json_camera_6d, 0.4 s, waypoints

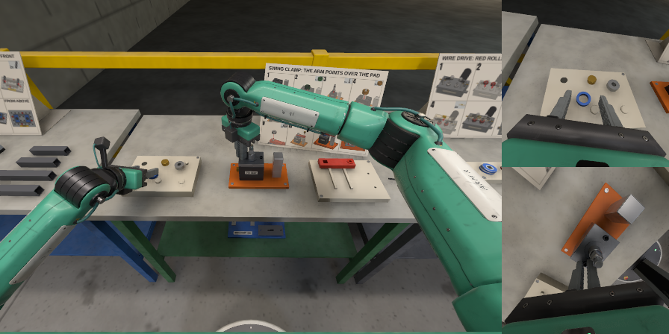R -30 -40 658, 0 70 71, 71 50 -49, 8. L -326 11 650, 13 -16 98, 99 12 -12, 54. Base. Head 0 46. Camera 1373, 0 -69 -72
{"right": {"position": [-0.030, -0.040, 0.658], "rotation": [0.703, -0.504, 0.502, 0.711, 0.501, -0.493], "gripper": 0.008}, "left": {"position": [-0.326, 0.011, 0.650], "rotation": [0.097, -0.981, -0.171, 0.986, 0.117, -0.116], "gripper": 0.054}, "base": [0.000, 0.000, 0.000], "head": [0.000, 0.802]}

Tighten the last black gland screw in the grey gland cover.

{"right": {"position": [-0.030, -0.042, 0.659], "rotation": [0.998, 0.042, -0.044, -0.061, 0.713, -0.699], "gripper": 0.000}, "left": {"position": [-0.326, 0.011, 0.650], "rotation": [0.097, -0.981, -0.170, 0.986, 0.118, -0.116], "gripper": 0.054}, "base": [0.000, 0.000, 0.000], "head": [-0.001, 0.802]}
